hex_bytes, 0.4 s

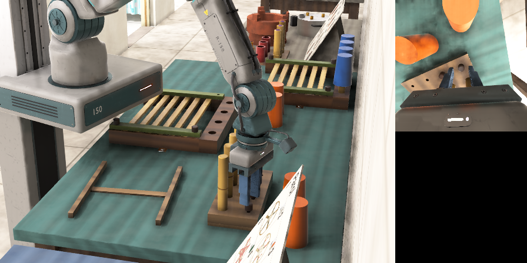R 113 690 1254, -1 100 0, -55 0 -83, 36. Base. Camera 1542, 0 40 92, 100 0 0

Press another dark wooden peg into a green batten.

7F37FF8BD800800800AD2800800800
